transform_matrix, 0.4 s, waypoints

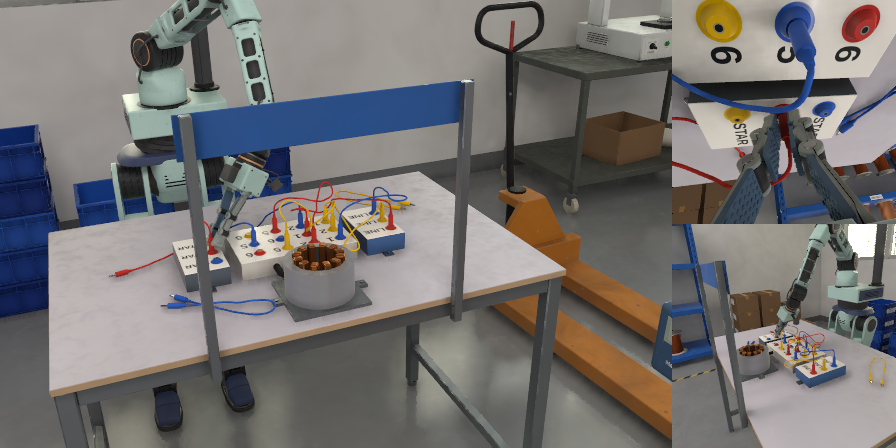R 546 23 879, 18 -54 -82, 95 32 0, 11. Base. Camera 1982 -203 1546, -86 31 -41, 35 94 -3
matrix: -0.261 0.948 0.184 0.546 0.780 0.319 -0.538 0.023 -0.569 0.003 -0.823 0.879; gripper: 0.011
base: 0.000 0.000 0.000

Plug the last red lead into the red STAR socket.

gripper: 0.026
